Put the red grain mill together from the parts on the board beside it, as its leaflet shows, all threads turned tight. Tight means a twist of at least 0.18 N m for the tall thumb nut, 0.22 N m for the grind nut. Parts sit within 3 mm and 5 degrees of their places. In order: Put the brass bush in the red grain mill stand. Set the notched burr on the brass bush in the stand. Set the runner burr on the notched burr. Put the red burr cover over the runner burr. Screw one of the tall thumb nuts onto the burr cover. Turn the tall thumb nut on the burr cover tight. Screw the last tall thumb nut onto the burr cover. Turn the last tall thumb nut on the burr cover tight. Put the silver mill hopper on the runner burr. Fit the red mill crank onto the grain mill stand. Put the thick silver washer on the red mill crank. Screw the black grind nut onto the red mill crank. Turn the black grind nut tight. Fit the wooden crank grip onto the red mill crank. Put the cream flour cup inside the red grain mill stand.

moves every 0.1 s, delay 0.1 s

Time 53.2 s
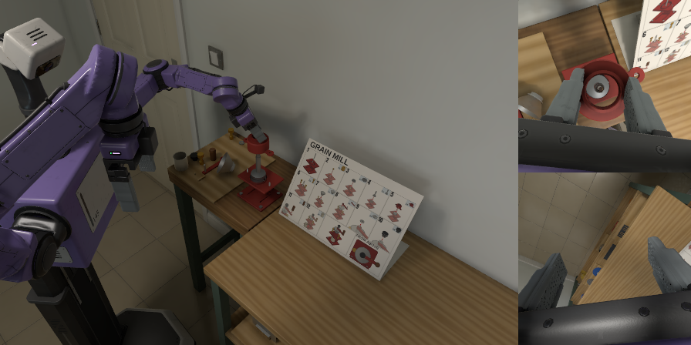C541 R446625383500600500507500600094e386614343 L500700528548587515530500404047e411667574

L500501500
L500505500500501501500
L500509500
L499511499
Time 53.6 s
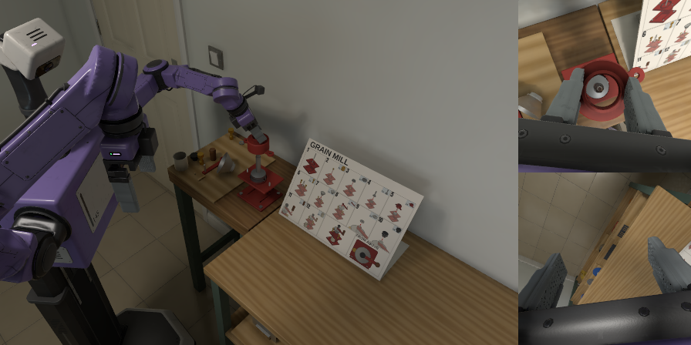C541 R446625382500600500507500600094e386614343 L500701528548587515529500404047e411668574

L499513499500501501500
L499516499
L499524500
L499534500
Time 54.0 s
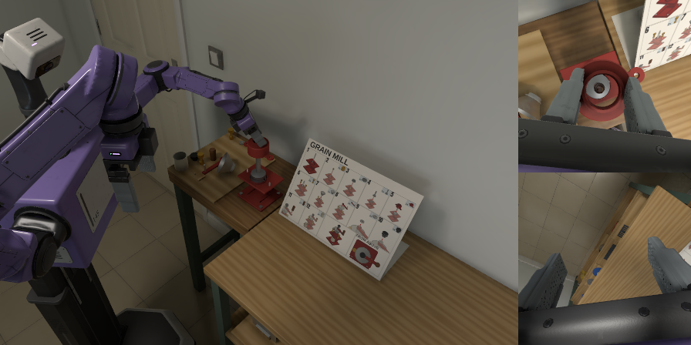C541 R446625382500600500507500600094e386614343 L500705528547587514528500404047e411668574

L499544500
L499549499
L499549499
L498545499
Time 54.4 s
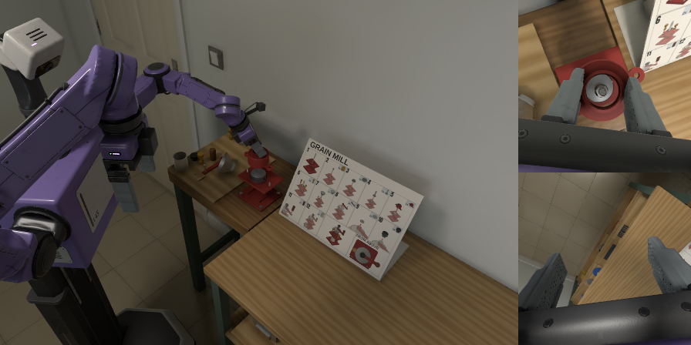C541 R446625383500600500507500600094e386614343 L500718528547587514528500404047e410671575

L498538499
L498529499
L499522499
L499516500
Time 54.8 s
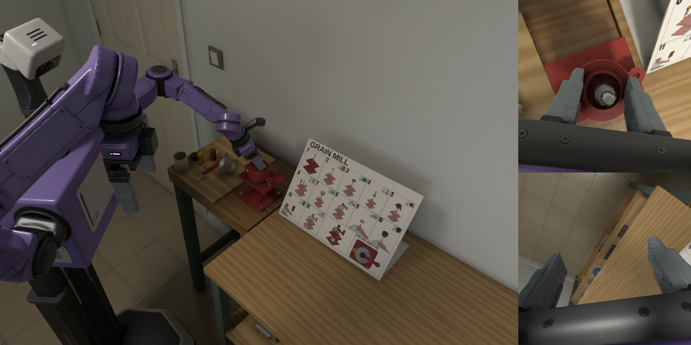C541 R446625382500600500507500600094e386614343 L500731528547587514528500404047e411673574

L499512499
hold
hold
hold
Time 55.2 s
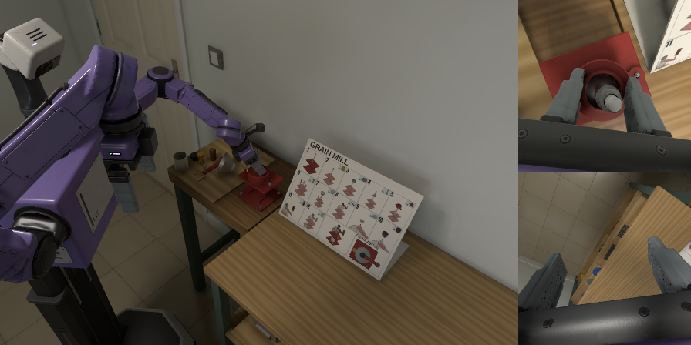C541 R446625383500600500507500600094e386614343 L500736528547587514528500404047e411674574

L499501500499500500510
hold
L500501500
L500500500500500500500
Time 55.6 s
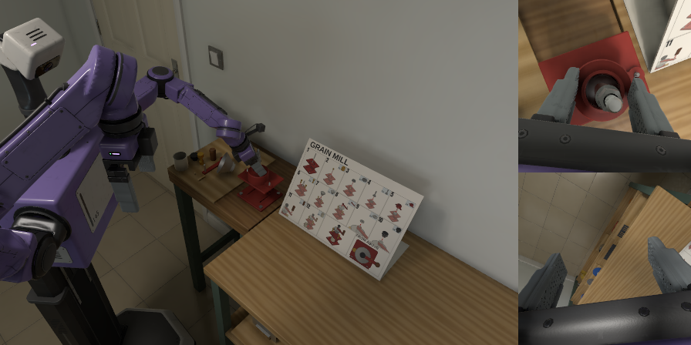C541 R445625382500600500507500600094e386614343 L500736528547587514528500404057e411674574

L499498500
L493488498
L485476497500499500500
L472468502498495501500
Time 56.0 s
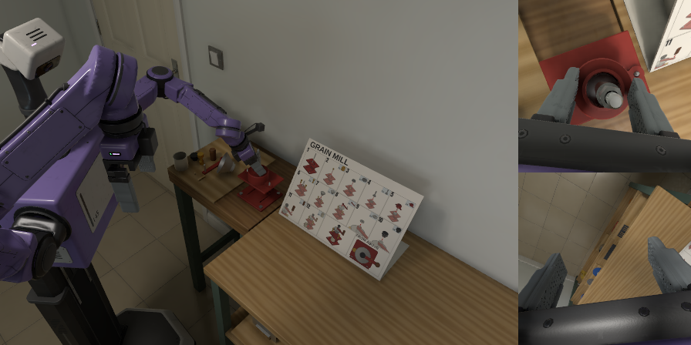C541 R446625382500600500507500600094e386614343 L499735528547587514528500404057e411674574

L461469510496490503497
L456483522494485506500
L455498530493481508500
L456510536492478509500
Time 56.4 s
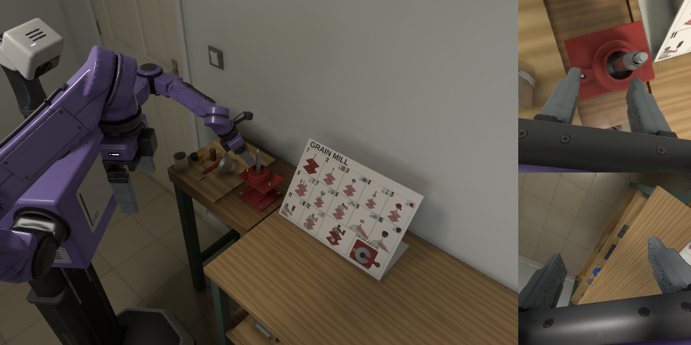C541 R445625382500600500507500600094e386614343 L486726533541590515541496409054e399673578

L457515537491477509500
L457516538491477509500
L457516537492477508496e456500502
L456516537492477508500e457499500
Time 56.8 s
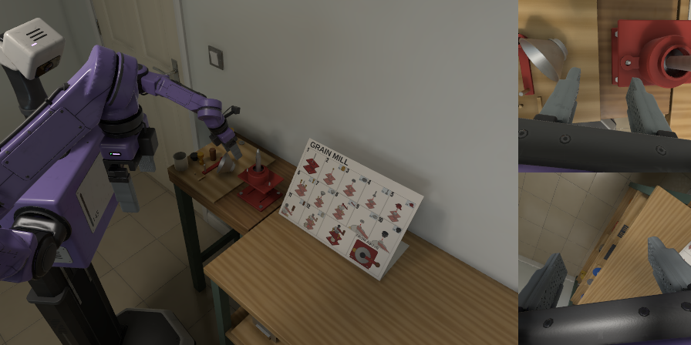C541 R446625382500600500507500600094e386614343 L474731543530594515560493420054e388674580

L456516537492477509500e458498498
L457517537491477509500e459499496
L458516537491477509500e461498495
L458516537491477508500e463499492
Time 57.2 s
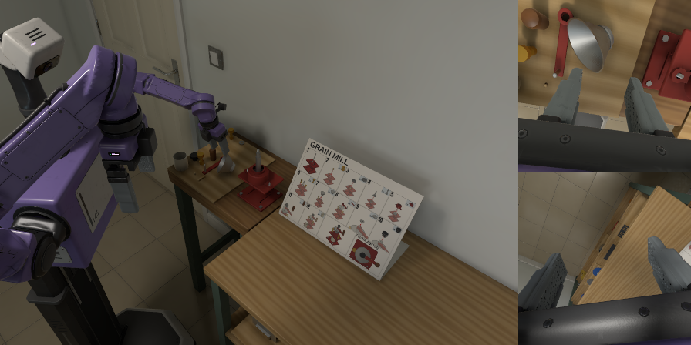C541 R445625382500600500507500600094e386614342 L460736555518598512579493439050e374674579

L457516536492478508496
L457515536492478508500
L459514534492479508500
L465512529493481508500
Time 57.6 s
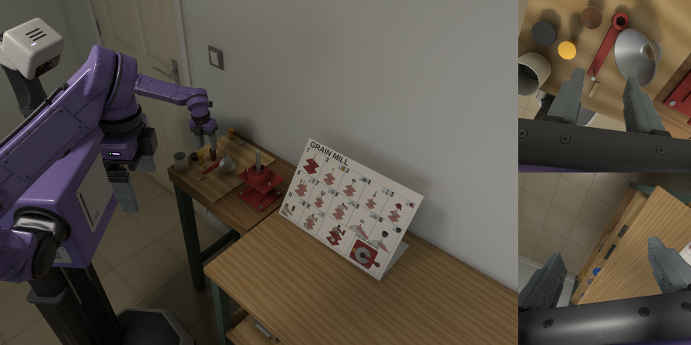C541 R445625382500600500507500600094e386614343 L447741567507600505592495460046e362673577

L473510523494485506500
L483506515497490504500
hold
hold
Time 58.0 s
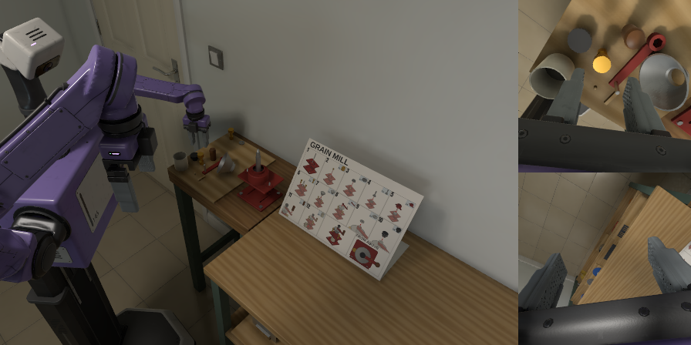C541 R445625383500600500507500600094e386614342 L439744574501600500597499476046e356674575

hold
L500500500
hold
L500506500
L500515500
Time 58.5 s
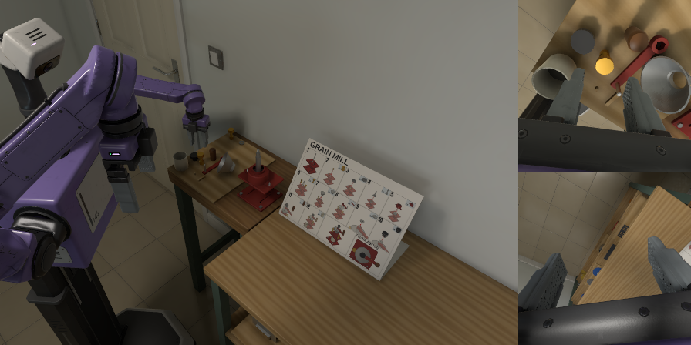C541 R445625382500600500507500600094e386614342 L438744574500600500597500477046e356674574

L500525500500501500500
L500531500
L500531500
L500527499
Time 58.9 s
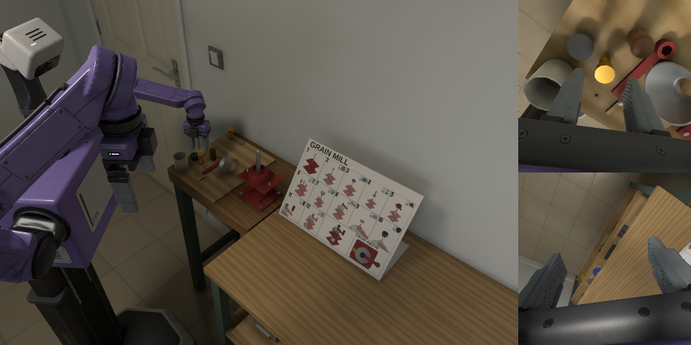C541 R445625382500600500507500600094e386614342 L438752575500600500597500476046e357675575

L500519500
hold
L500504500
hold
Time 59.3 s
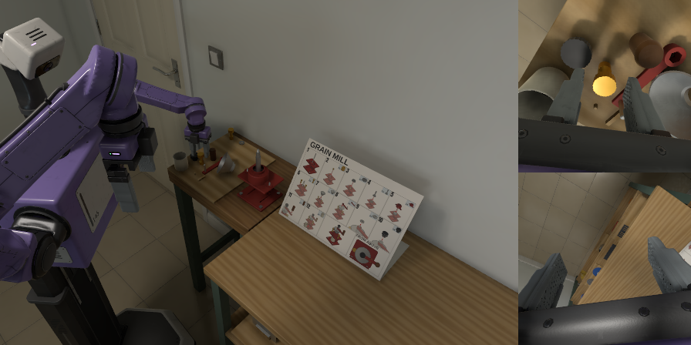C541 R445625382500600500507500600094e386614342 L438758575500600500597500476046e359676576

L500500499500500500469
hold
L500500500
hold
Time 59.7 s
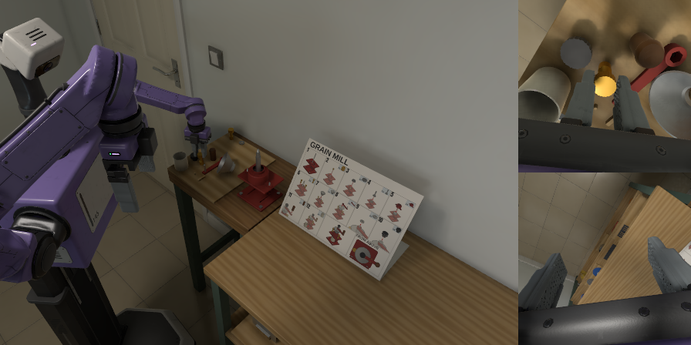C541 R445625382500600500507500600094e386614342 L438758574500600500597500476025e359676576

L500493500
L501479499500499500500
L509466494500496500500
L521459484500490500500
L534459474500484500500
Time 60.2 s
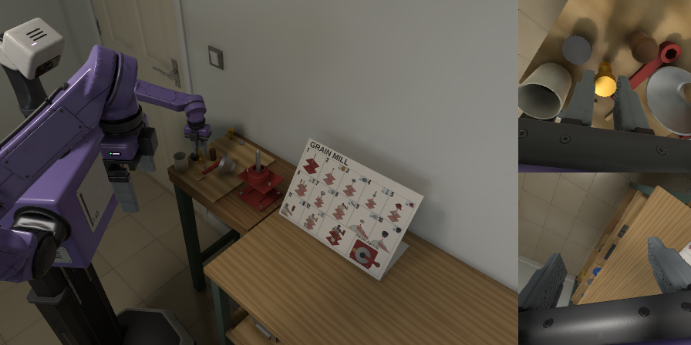C541 R445625383500600500507500600094e386614342 L439753574500600500597500477025e358675575

L545463466500479500500
L551467463500476500500
L554470461500475500500
L554470460500475500500
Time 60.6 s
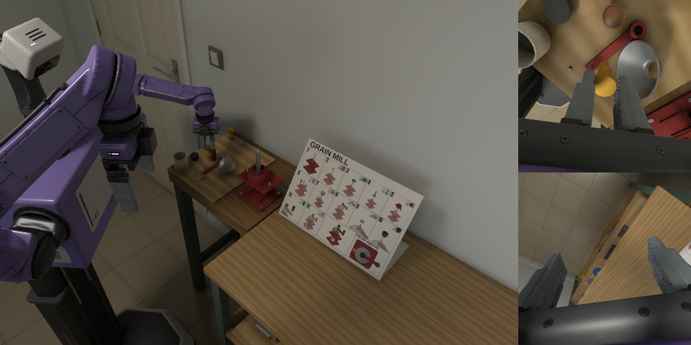C541 R445625382500600500507500600094e386614342 L451741565500600500600500497025e369676578

L553470459500475500500
L553470459500475500500
L553470459500474499500
L552475460500475499500
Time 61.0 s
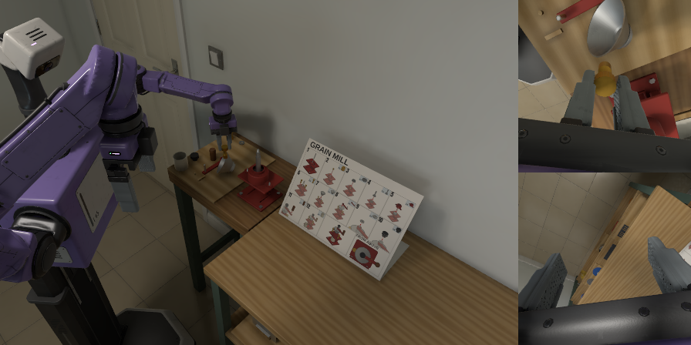C541 R445625383500600500507500600094e386614342 L468732552499600500597501524025e389674580

L550484462500476499500
L541498469500481499500e548496486
L527513479500487499500
L514520489500483499500
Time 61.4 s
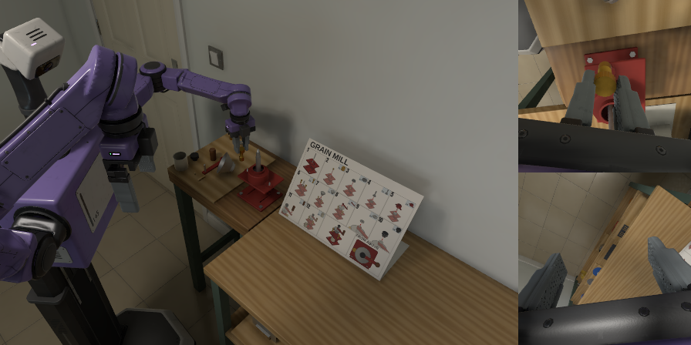C541 R446625382500600500507500600094e386614342 L484726540500600500587500549025e408670575

L505516496499469500500
L501508500499454500500
L499503501500444500500
L499501500500448500500
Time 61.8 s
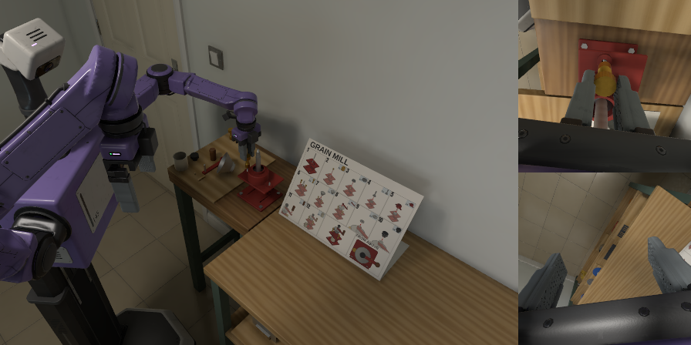C541 R445625383500600500507500600094e386614343 L487731537500600500564500577025e412672574

L500500500500461500500
L500500500500475500500
L500500500500484500500
L499500500500487500500
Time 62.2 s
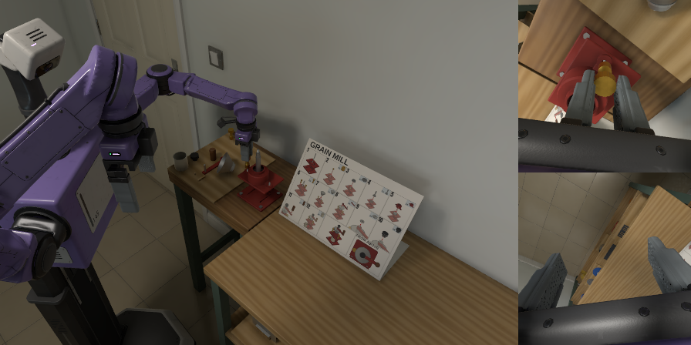C541 R446625382500600500507500600094e386614343 L487731537500600500529500596025e412672574

L500499500500488500500
L500499500500488500500
Re500500499 L500499499500489500500e500510500
L500499499500489500500e500517499
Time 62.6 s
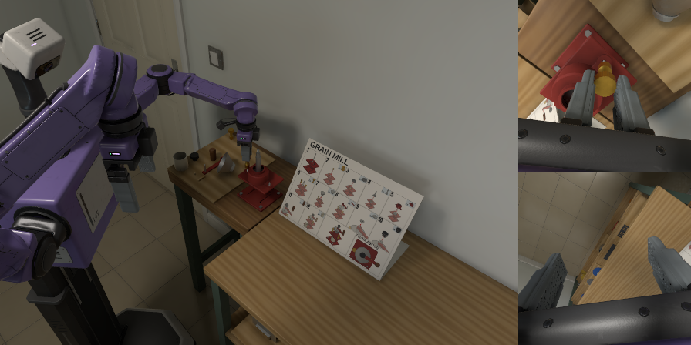C541 R445625382500600500507500600094e386614343 L487731537500600500515500599025e412672574

L500499498501489500500e500525498
L500500500500489500500e500533497
L499500501500491500500
hold
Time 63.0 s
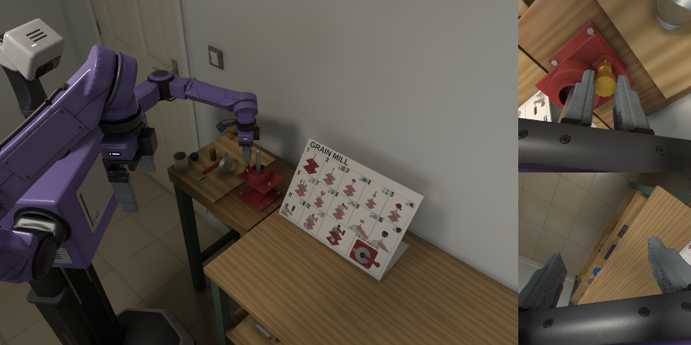C541 R445625382500600500507500600094e386614343 L488731537500600500503500600025e412678573

hold
hold
hold
hold
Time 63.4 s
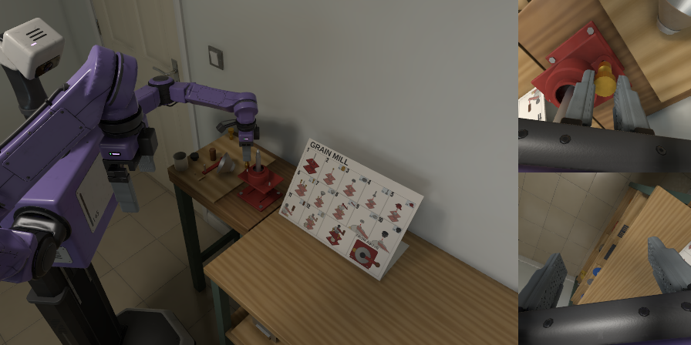C541 R445625382500600500507500600094e387614342 L487731537500600500498500600025e412682573

L501504500e500506499
L501508500
L501512500
L500511500500504500500
L500508500500523499500e499503500
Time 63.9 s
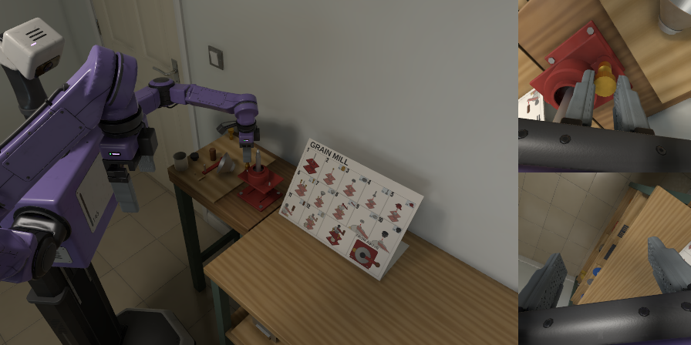C541 R445625382500600500507500600094e387614342 L488733537500600500498500600025e412684573

L500504500500545499500e500500500
L500502500500563499500e500500500
L500502500500572500500
L500502500500575500500
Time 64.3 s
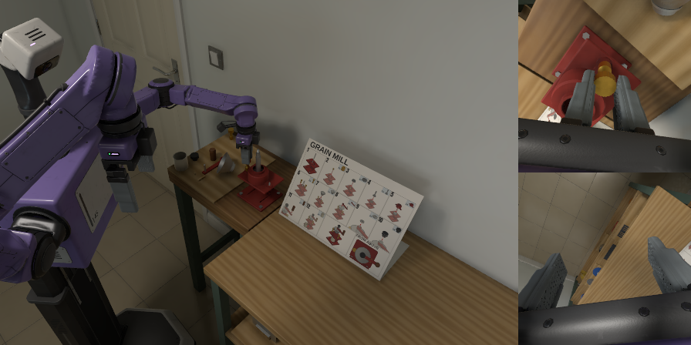C541 R445625382500600500507500600094e387614342 L487735537500600500534500594025e411684573

L500502500500576500500
L500502500501576500500
L500502500501576500500
L500502500500576500500
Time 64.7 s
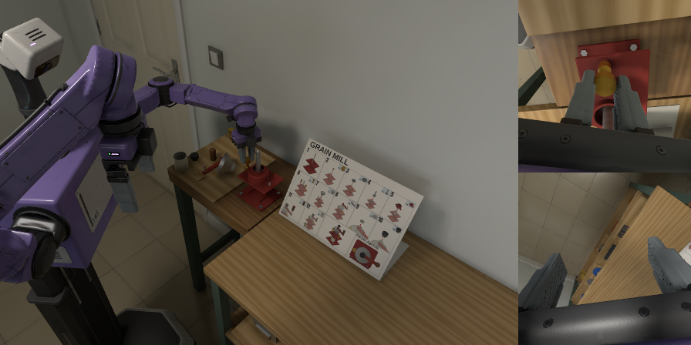C541 R445625382500600500507500600094e387614342 L487735537500600500592500540025e412683573

L500502500500576500500
L500502500500576500500e500499500
L500502500500576500500
L500502500500577500500
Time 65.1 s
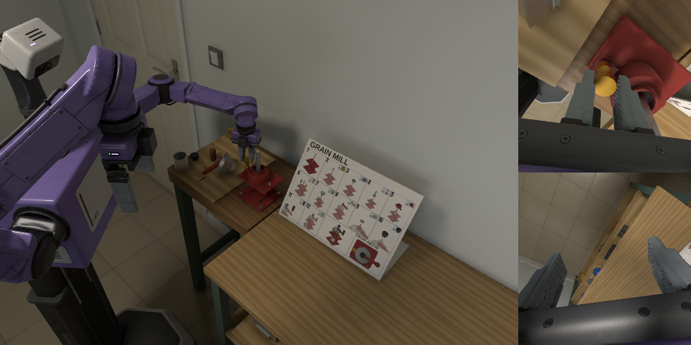C541 R445625382500600500507500600094e387614342 L487735537500600500591500459025e412681573

L500502500500577500500
L501502500500576500500
L501502500500576500500
L501502500500576500500
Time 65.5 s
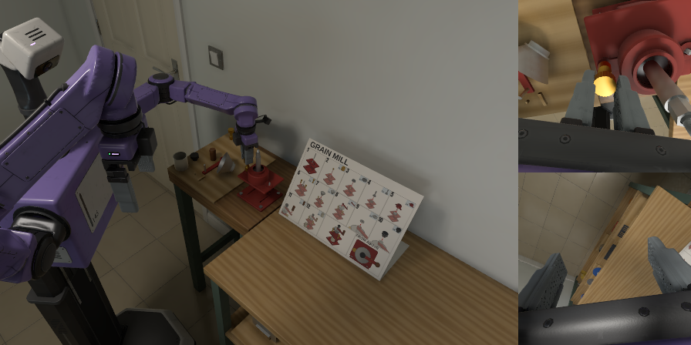C541 R445625382500600500507500600094e387614342 L487735537500600500532500405025e412680573

L501502500500576500500e498499501
L500501500500576500500
L500501499500576500500
L500501499500577500500
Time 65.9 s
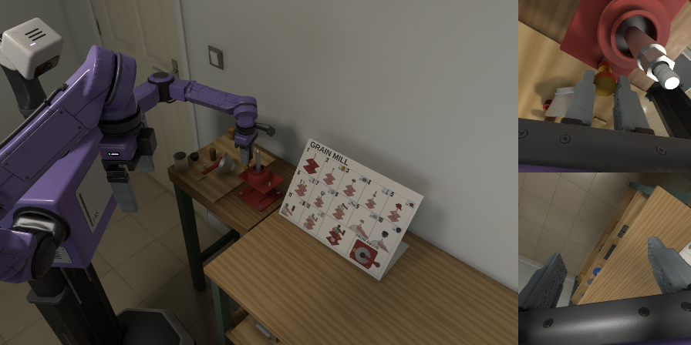C541 R445625382500600500507500600094e387614342 L487735537500600500452500412025e412679574

L500501499500577500500
L500501499500576500500
L500501499500576500500
L500501499500575500500e499500500
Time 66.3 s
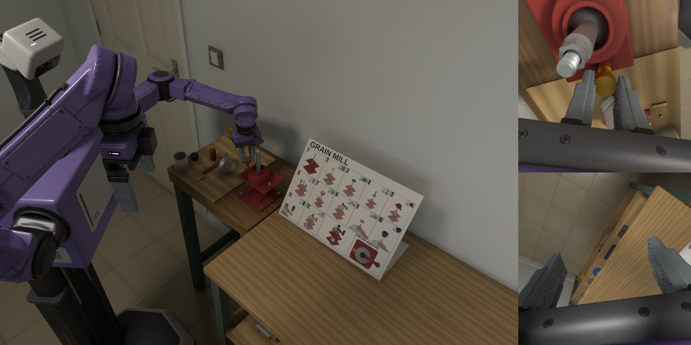C541 R445625383500600500507500600094e387614342 L487735537500600500403500477025e412677574

L500501499500576500500
L500501499500576500500
L500501499500573500500
L500501499500555500500
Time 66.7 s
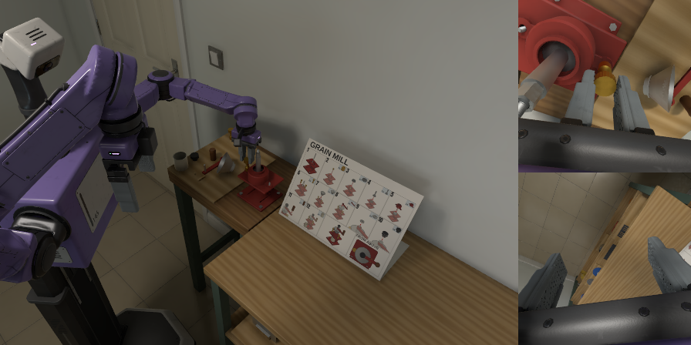C541 R445625382500600500507500600094e387614342 L487735537500600500417500556025e412677574

L500501499500535500500
L500501499500520500500
L500501499500512500500
L500501499500510500500
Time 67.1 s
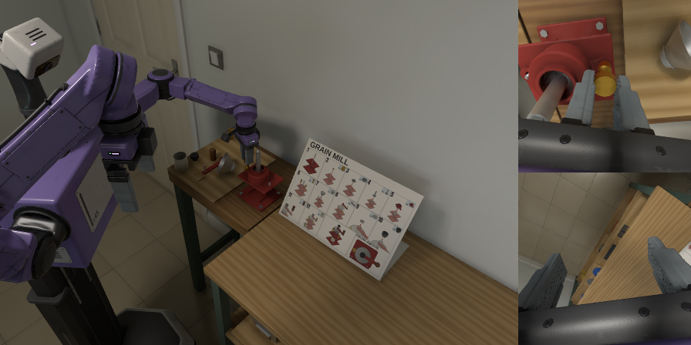C541 R445625382500600500507500600094e387614342 L487735537500600500454500589025e412676574

L500501499500509500500
L500501499500508500500
L500501499500508500500
L500501499500508500500
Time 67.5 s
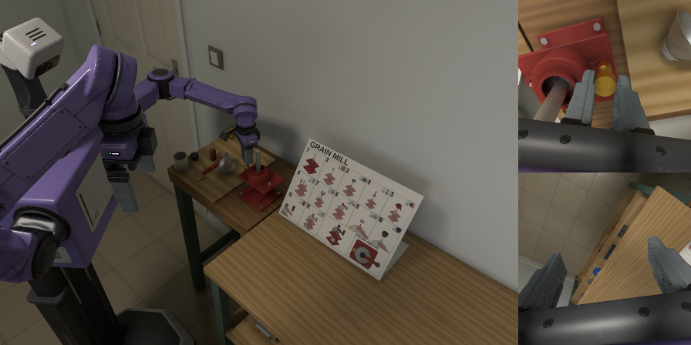C541 R445625383500600500507500600094e387614342 L487735537500600500464500593025e412676574

L500501499500508500500
L500501499500508500500
L500501500500508500500
L500501500500509500500
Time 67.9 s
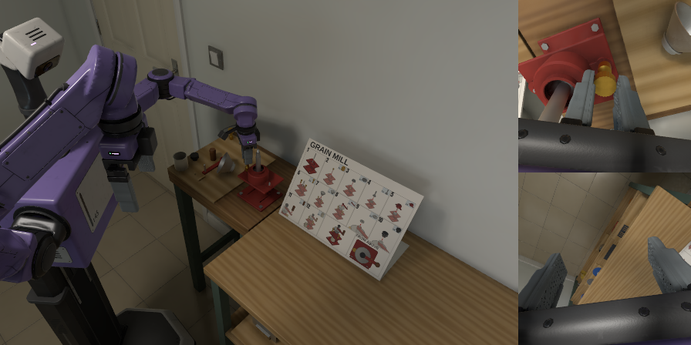C541 R445625383500600500507500600094e387614342 L487735537500600500472500596025e412676574

L500501500500508500500
L501502496500509500500e503492500
Re498499502 L501502495500510500500e505480498
L501501497500509500500e504469497
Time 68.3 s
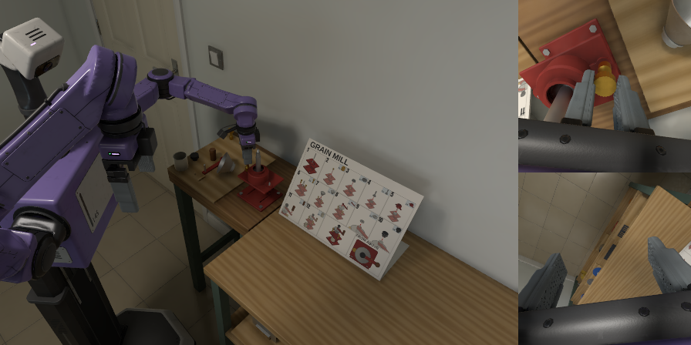C541 R445625383500600500507500600094e387614342 L487735537500600500483500599025e412674574

L500501500e502471498
hold
hold
hold
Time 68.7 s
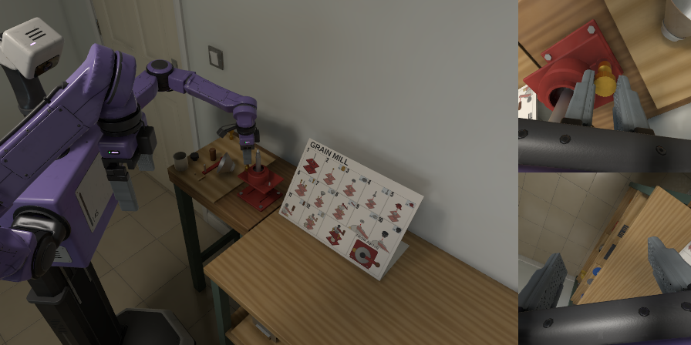C541 R445624383500600500507500600094e386614342 L487735537501600500490500599024e413667573

hold
hold
L500501499500500500510
L501501499500500500508
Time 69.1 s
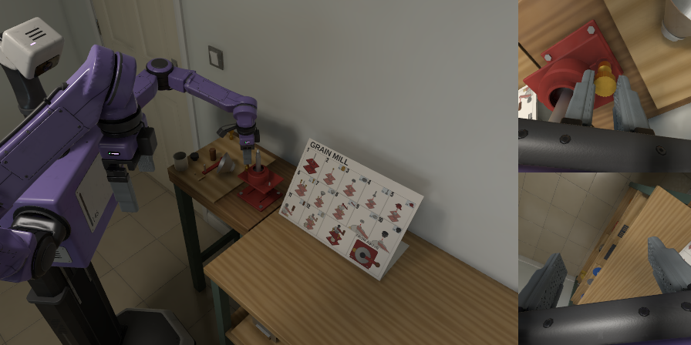C541 R445625382500600500507500600094e386614342 L487735537500600500490500600025e413666573

hold
hold
L500500501500493500500
L499500501500473500500
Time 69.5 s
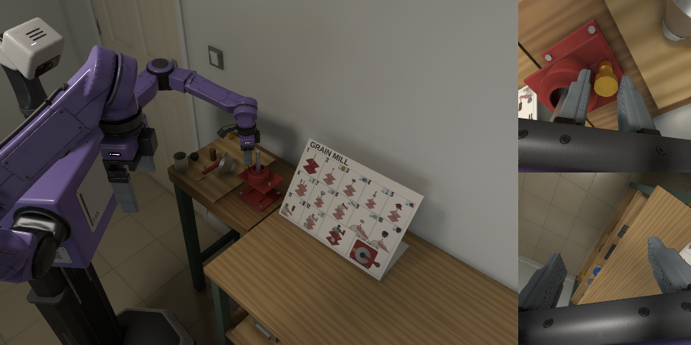C541 R446625382500600500507500600094e386614342 L488735537500600500490500600033e413666573

L499500500500452500500
L500500500500437500500
L500499500500430500500
L500499500500428500500
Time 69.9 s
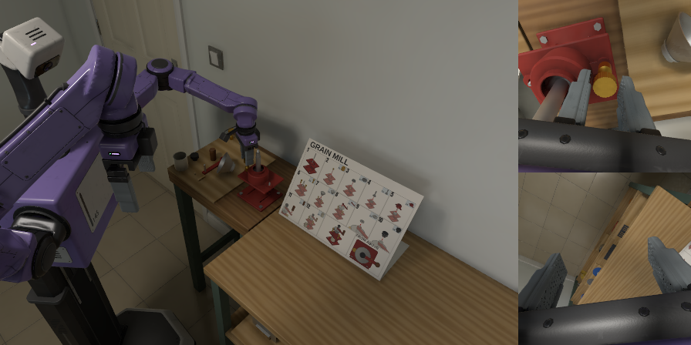C541 R445625382500600500507500600094e386614342 L488735537500600500452500588033e413666573

L500500500500428500500
L500500500499427500500
L500500500499427500500
L500500500500427500500
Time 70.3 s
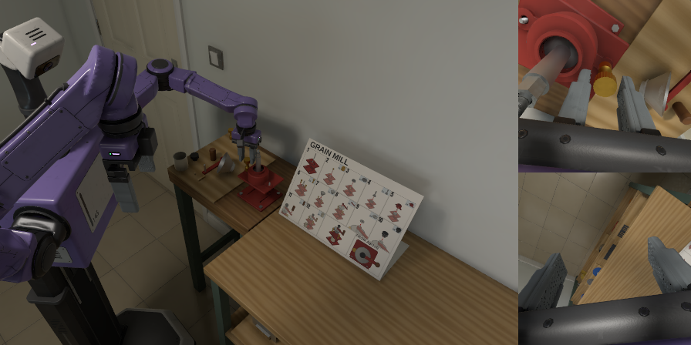C541 R445625382500600500507500600094e386614342 L488735537500600500404500528033e413667573

L500500500500427500500
L500500500500427500500
L500499500500427500500
L499499500500427500500e499506501
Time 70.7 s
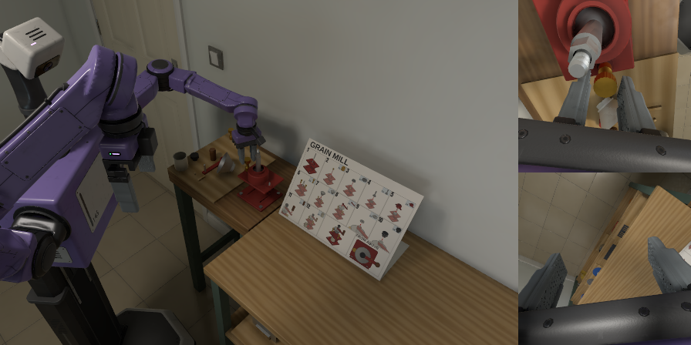C541 R445625382500600500507500600094e386614342 L488735537500600500413500451033e413667573

L499500500500427500500
L499500500500427500500
L500500500500428500500
L500499499500428500500
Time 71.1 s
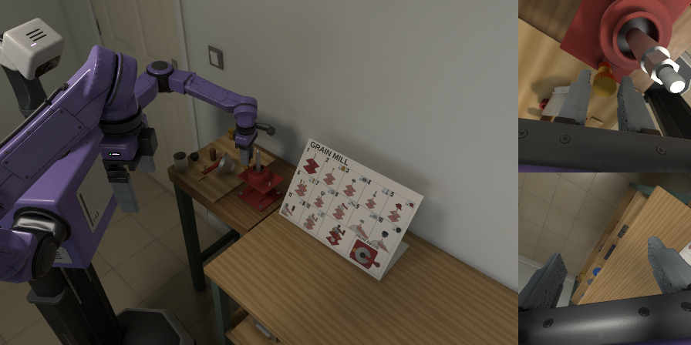C541 R445625382500600500507500600094e386614343 L487735537500600500475500403033e412669573

L500500499500427500500
L500500499500427500500
L500500500500427500500
L500500500500427500500
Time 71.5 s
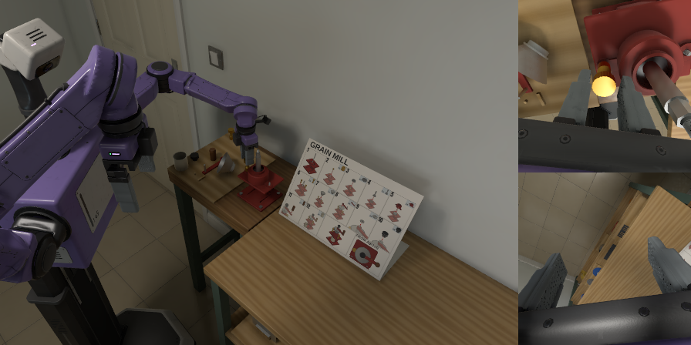C541 R445625382500600500507500600094e386614343 L488735537500600500551500414033e412669574

L500500500500434500500
L500500500500454500500
L500500500500475500500
hold
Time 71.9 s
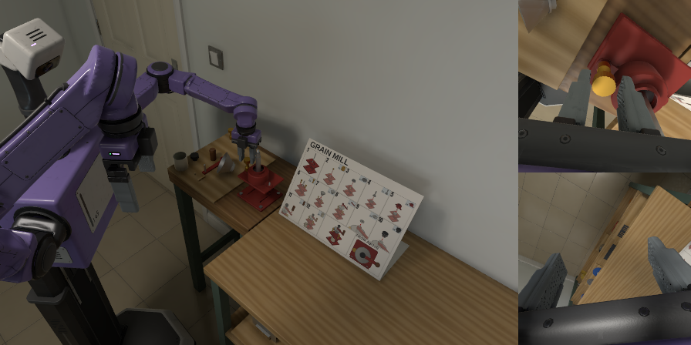C541 R445625382500600500507500600094e386614343 L488735537500600500595500469033e412670574

L500500500500497500483
hold
hold
hold
